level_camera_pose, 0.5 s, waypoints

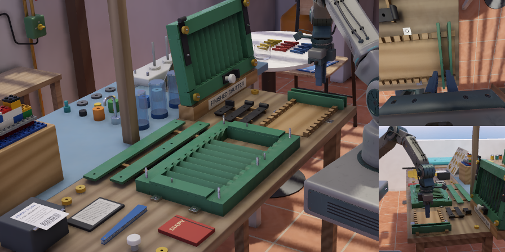R 394 732 1989, 0 100 0, 56 0 83, 18. Base. Camera 1608, -2 40 92, 100 6 0
R598683747500600500556500583018 B500500500

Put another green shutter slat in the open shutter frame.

R595697750500600500556500583018
